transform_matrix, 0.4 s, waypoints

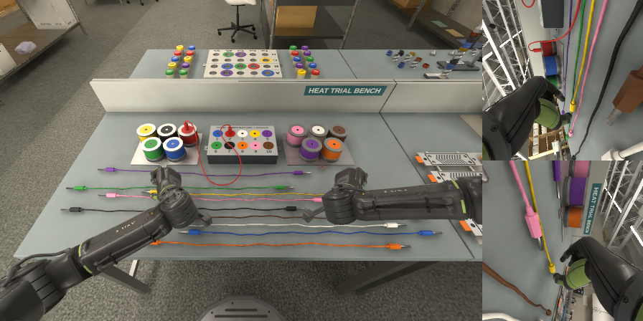R 446 -357 31, 8 -78 -62, 100 5 6, 16, tips 15 25 125, 15 68 125, 6 44 74, -10 40 66, -22 39 59. L 454 257 31, 16 77 -62, -98 16 -5, 16, tips 15 -25 124, 15 -69 126, 6 -44 75, -10 -40 66, -22 -39 59. Base. Head 0 50. Camera 99 -1 590, 64 0 -77, 0 -100 0
right matrix: 0.010 0.997 0.078 0.446 0.621 0.055 -0.782 -0.357 -0.784 0.057 -0.619 0.031; gripper: 0.016; thumb: 0.015 0.025 0.125; index: 0.015 0.068 0.125; middle: 0.006 0.044 0.074; ring: -0.010 0.040 0.066; little: -0.022 0.039 0.059
left matrix: -0.061 -0.985 0.162 0.454 -0.619 0.165 0.768 0.257 -0.783 -0.054 -0.620 0.031; gripper: 0.016; thumb: 0.015 -0.025 0.124; index: 0.015 -0.069 0.126; middle: 0.006 -0.044 0.075; ring: -0.010 -0.040 0.066; little: -0.022 -0.039 0.059
base: 0.000 0.000 0.000
head: -0.001 0.873

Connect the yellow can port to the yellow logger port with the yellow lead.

right matrix: -0.008 0.995 0.099 0.444 0.612 0.083 -0.786 -0.360 -0.791 0.055 -0.610 0.013; gripper: 0.005; thumb: 0.015 0.034 0.125; index: 0.015 0.062 0.126; middle: 0.006 0.044 0.075; little: -0.022 0.039 0.060
left matrix: -0.062 -0.985 0.162 0.455 -0.612 0.165 0.773 0.259 -0.788 -0.051 -0.613 0.013; gripper: 0.006; thumb: 0.015 -0.031 0.124; index: 0.016 -0.059 0.126; middle: 0.006 -0.044 0.076; ring: -0.010 -0.040 0.065; little: -0.022 -0.039 0.060
